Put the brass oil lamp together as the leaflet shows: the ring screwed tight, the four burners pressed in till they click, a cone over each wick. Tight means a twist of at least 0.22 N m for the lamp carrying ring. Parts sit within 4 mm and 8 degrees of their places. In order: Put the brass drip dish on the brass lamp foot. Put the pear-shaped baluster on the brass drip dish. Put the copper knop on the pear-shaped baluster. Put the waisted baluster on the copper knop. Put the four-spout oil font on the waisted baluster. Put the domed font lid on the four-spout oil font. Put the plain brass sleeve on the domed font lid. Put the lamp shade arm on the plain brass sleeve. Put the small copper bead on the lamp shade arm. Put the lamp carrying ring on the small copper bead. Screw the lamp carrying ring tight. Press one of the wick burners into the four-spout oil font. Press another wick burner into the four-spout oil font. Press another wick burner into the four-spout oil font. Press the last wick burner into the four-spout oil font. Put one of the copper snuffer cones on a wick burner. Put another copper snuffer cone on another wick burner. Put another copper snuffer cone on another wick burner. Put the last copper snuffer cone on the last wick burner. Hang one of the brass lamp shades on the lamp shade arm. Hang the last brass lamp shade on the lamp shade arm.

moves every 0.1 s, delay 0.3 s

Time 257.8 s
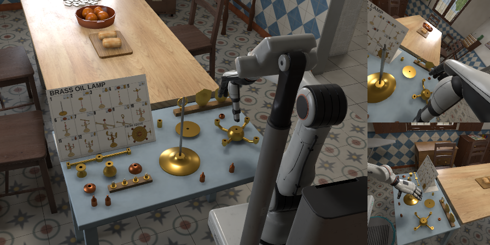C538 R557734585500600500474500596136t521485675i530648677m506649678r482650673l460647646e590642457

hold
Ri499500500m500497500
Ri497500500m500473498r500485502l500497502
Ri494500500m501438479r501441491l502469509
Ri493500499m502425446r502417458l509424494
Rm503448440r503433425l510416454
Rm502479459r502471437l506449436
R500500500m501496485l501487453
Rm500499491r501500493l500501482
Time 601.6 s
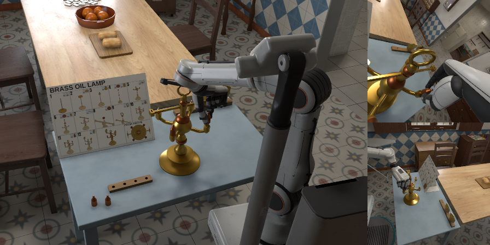C538 R535736567517598494548497587006t521546676i522584678m510564589r485560580l469559572e584641472

R501504500
R501504500
R501503500
R501502499
R501502499
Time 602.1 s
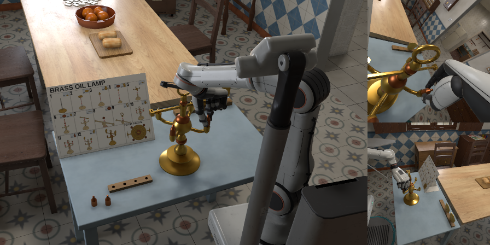C538 R536739567517598494548497587006t521546676i522584678m510564589r485560580l469559572e584641473

R501502500
R501501500
hold
hold
Rt501504499i501495499
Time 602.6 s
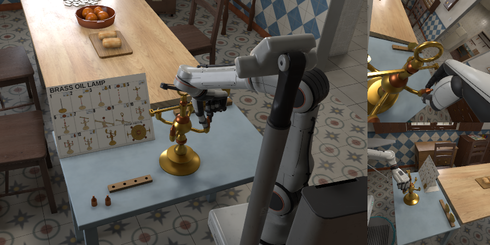C538 R536741567517598494548497587006t521546676i522584678m510564589r485560580l469559572e583641473

R501499500t500499500i500499500
Ri500501500
R500497500t500499500i500502500
R499487500t500498500i500502500
R496476500t500497500i499503500
R491466497501502501500t500491500i499510499m500499506r500499502l501498503
R485461492501504501500r500497509l501497505
R478467481501505501500t500495500i499507500m499499511l501497508
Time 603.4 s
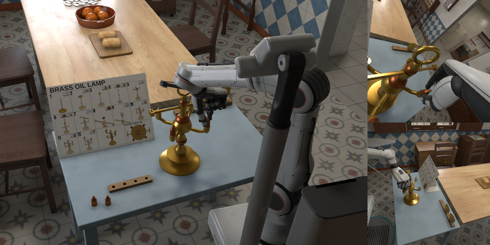C538 R535737567516598494549497587010t521544676i522586678m510564589r485560580l469559572e584641473

R473479470500504502500r500499504
R470492462500502502500i500501500m499501505r500500503l500500504
R468502458500501501500m500500503r500500503l501500503
R466509457m500500503
R465513460499500501500i500499500m500500503r500500503l501500502
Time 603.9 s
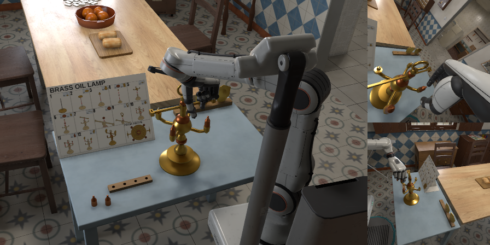C538 R523721558513599496554496584022t521536676i521598678m509562600r486557588l469556581e584641471

R463518464m500500503
R461521467r500500502l500500501
R460523471499499501500
R459526475
R460528480498499500500
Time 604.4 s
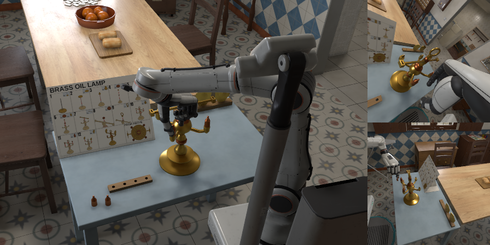C538 R503728537512599497555495584023t521536676i522598678m509561605r486557593l470556584e577642473

R460531482498498500500
R459533485
R459533486498499501500
R459532487498498500500
R460532487
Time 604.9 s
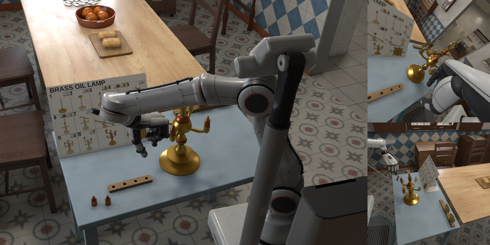C538 R479743526514599497553495585022t521536676i522598678m509561605r486557594l470556584e556647476

R460532487499498501500
R460532488499498501500
R459533487
R460534487499499501500
R469535490499498500500
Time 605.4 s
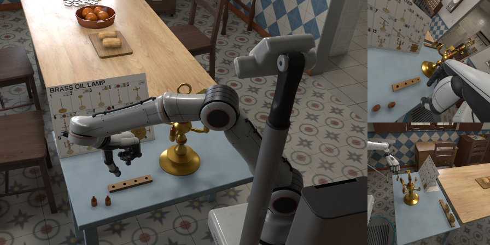C538 R457760519516599495551496586022t521536676i522598678m509561605r486557594l470556584e532661477

R481534492
R491527495
R498517498
R501508500
R502502500
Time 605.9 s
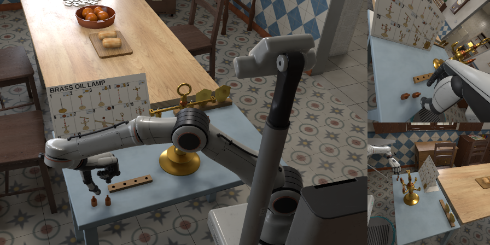C538 R440779514518598494549496587022t521536676i522597678m509561605r486557594l470556584e514680476

hold
R501499500
hold
hold
R504510502
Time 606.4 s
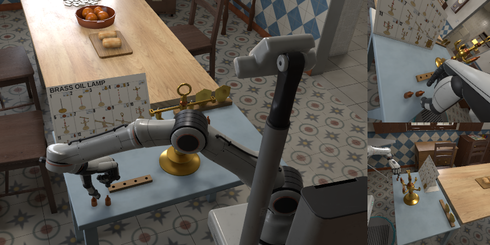C538 R440782514517598494549497587022t521536676i522598678m509561605r486557594l470556584e513682476

R507522503
R509529503
R508528502500500501500
R506521501
R504513499
R503505499
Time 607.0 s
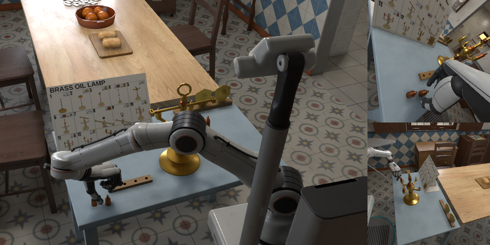C538 R442792515517598494549497587022t521536676i522598678m509561605r486557594l470556584e512683477

hold
hold
hold
hold
Rt500504500i499495500
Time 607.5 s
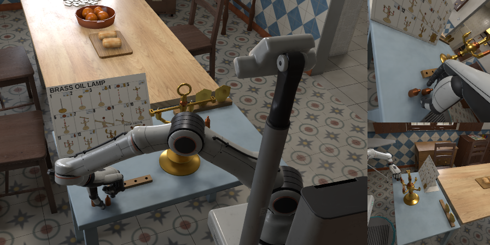C538 R443797515516598494549497587022t521536676i522598678m509561605r486557594l470556584e512685477

Rt500510500i500490500
Rt500510500i501488500
Rt500510500i501488500
Rt500509500i500495500
Rt500498500i500499499
Rt501501499i501495498m500500498r500500499l501500499
Rt501505498i501491497m500499495r500500496l501500496
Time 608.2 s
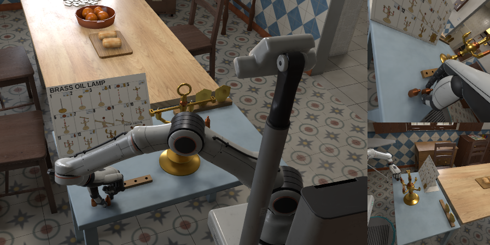C538 R443797515516598494549497587006t521546676i522586678m509562605r486557594l470556584e512685477

R501494500t501509497i501491497
R501483501t501510497i501491498m500500495r500500496l501501496
R503470507m500500495r500500496l501501496
R507462516r500501496
R511459525m500500496r500501496l500501497
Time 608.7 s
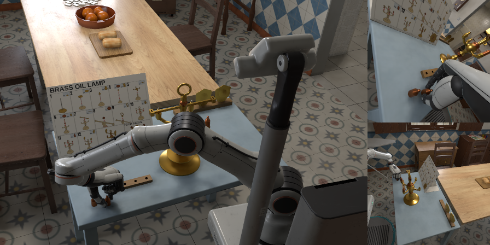C538 R443796515516598494549497587005t521546676i522583678m509561601r486557590l470556581e512684477

R514458531m500500496r500501496l500501497
R515459534
R514461534m500500496r500501496l500501497
R513461534
R513460535m500501497r499502498l500501498
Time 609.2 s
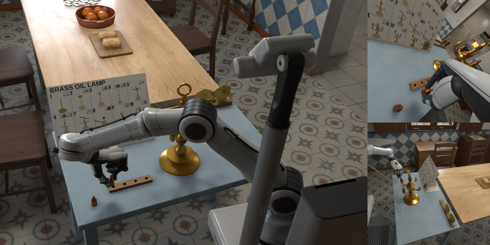C538 R448777525516599494549497587005t522546676i522584678m509562595r486558584l470558576e520673481

R512460536
R510462536500499499500m500502498r499502499
R508462538
R507462539501498500500
R507464539501498500500
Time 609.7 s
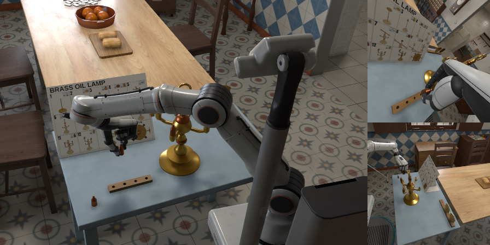C538 R455755544516599494549498587005t522546676i522584678m510563590r486560580l469559573e529666487

R510465539501498500500
R517470540
R527476538
R536483533501501500500
R544489528501502500500
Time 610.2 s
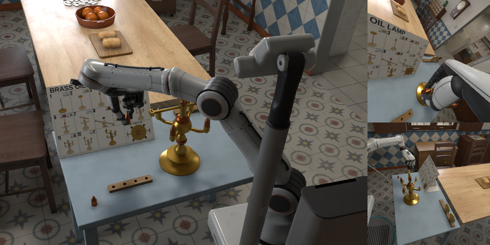C538 R460735566516598494546498589006t522546676i522584678m510564589r485561580l469559572e533665494

R543497521501502500500
R538502516501502500500
R528506511
R515510505
R505508500
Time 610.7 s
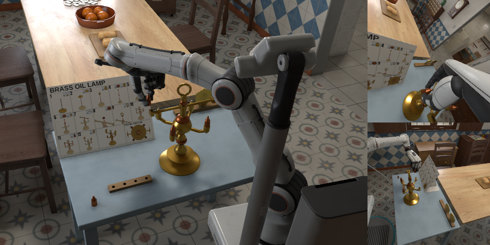C538 R480728583516599494547498588006t522547676i522584678m510564589r485561580l469559572e544658497

R502504499500501500500
hold
hold
hold
hold
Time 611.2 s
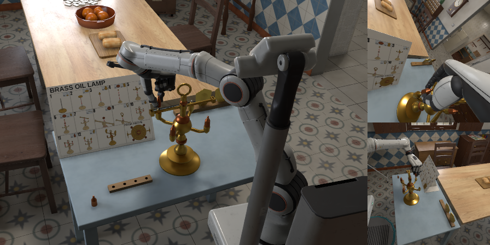C538 R488732586516599494549498587006t522547676i522584678m510564589r485561580l469559572e548655497

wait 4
R501498499
hold
R502498499
hold
hold
R501499499
R501501499501500500500
R502502499t500508498
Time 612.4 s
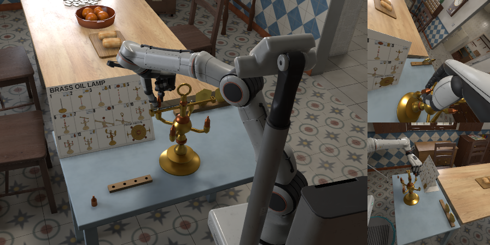C538 R488732585516599494549498587006t522547676i522584678m510564589r485561580l469559572e548655497

R502502499501500500500
R502502499502500500500
R502504498
R502504498
R501504499
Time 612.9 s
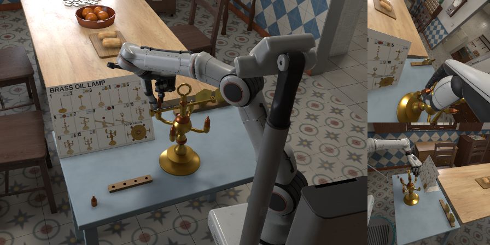C538 R488733586516599495549496587006t521546676i522584678m510564589r485561580l469559572e549655497

R501504500
R501504500
R502504499
R502504499
R501504499
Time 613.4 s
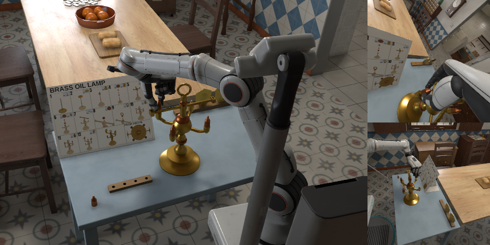C538 R488736585516599496549495587006t521546676i522584678m510564589r485561580l469559572e548655497

R501504499
R501504499
R501502499
R501502499
R501502499
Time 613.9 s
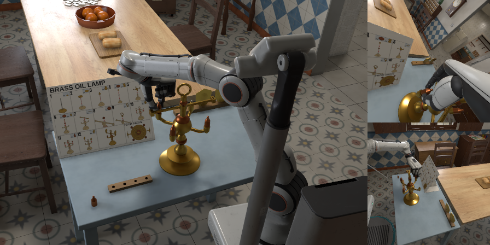C538 R488739585516599496549495587006t521546676i522584678m510564589r485561580l469559572e548655497

R502502500
hold
hold
R501499499
hold
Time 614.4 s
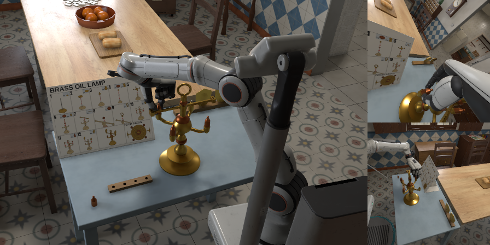C538 R488740585516599496549495587006t521546676i522583678m510564589r485561580l469559572e548656497

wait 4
Rt500504499i501495498
R501498499t500499500i500499500
Ri500501500
R501495500t500499500i500502500
R500487500t500498500i500502500
R497478499t500497500i499503500
R490469496500498500500t500492500i499510500m500498506r500499502l501498504
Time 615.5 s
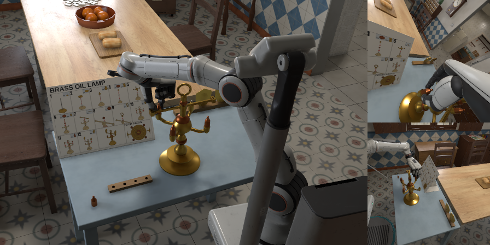C538 R488740585516599496549495587009t521545676i522585678m510564589r485561580l469559572e548656497

R484466491499496500500t500492500i499511499m500499506r500497509l500498504
R476471481499496500500t500495501m499499511r500499507l501497505
R471482472500497501500i500503500m499500506r500499504l501499507
R469498464m499501505r500500503l501499505
R473513461499500500500m500500503r500500503l501500505
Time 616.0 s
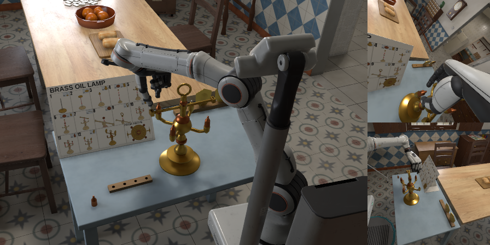C538 R482726583516599496546496589022t521536676i521596678m510563595r486558586l469557576e547656496

R474521460499501499500m500500503r500500503
R475522461499502500500m500500503r500500503
R475524462499502500500m500500503l500500501
R476526462r500499502
R476527463499501500500m500500502
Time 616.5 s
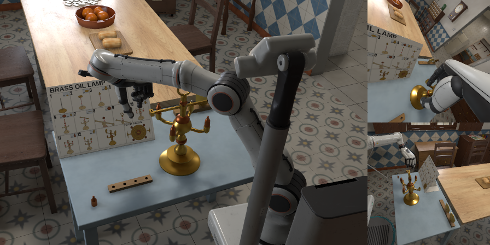C538 R465729564516599497545496589023t521536677i522598678m509562602r486558591l470556584e539659492

R476527463t500500499
R477528465499501501500
R477528465499501501500
R477529467
R477531467
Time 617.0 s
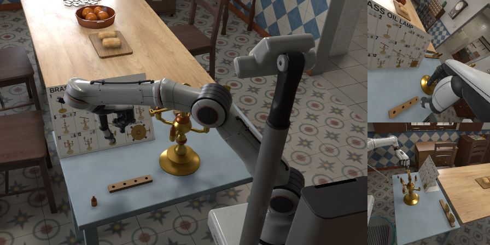C538 R450744544517599496547496588023t521536677i522598678m509562605r486557593l469555584e528666487

R477531468
R477530468
R477531468
R479532470499500501500
R485533476
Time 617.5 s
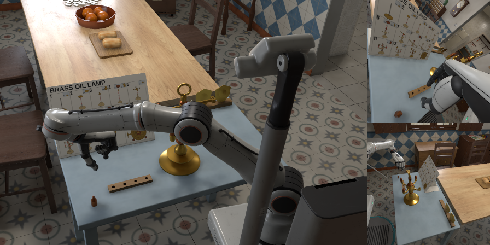C538 R436761526517598495548496588023t521536676i522598678m509562605r486557593l469555584e516679481

R492531484
R498523492499500501500
R501514497
R502506500
hold
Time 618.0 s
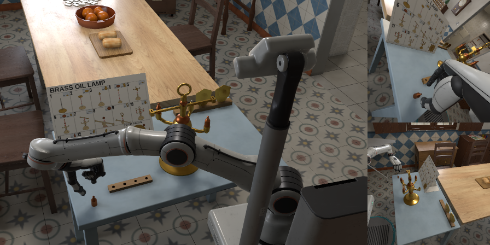C538 R427779513517598495548497588023t521536676i522598678m509562605r486557593l469555584e506695476

hold
hold
hold
R504511502500501500500
R508523503
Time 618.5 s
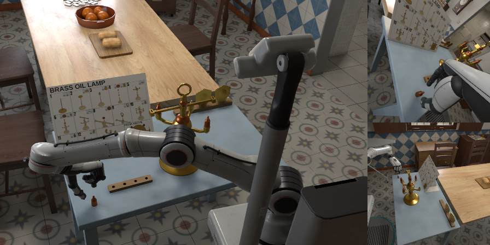C538 R427781513516598494548497588023t521536676i522598678m509562605r486557593l469555584e506695476

R509530503
R508528501
R506522500500501500500
R504513500
R502505500
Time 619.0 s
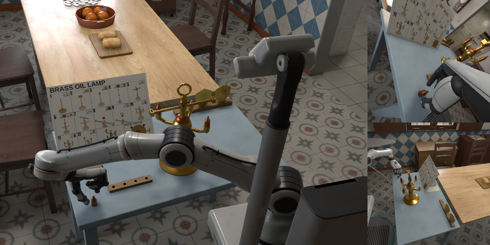C538 R430791514517598494549497587023t521536676i522598678m509562605r486557593l469555584e506696476

hold
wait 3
Rt500504500i499495500
Rt500510500i500489500
Rt500511500i500488500
Rt500510500i501487500
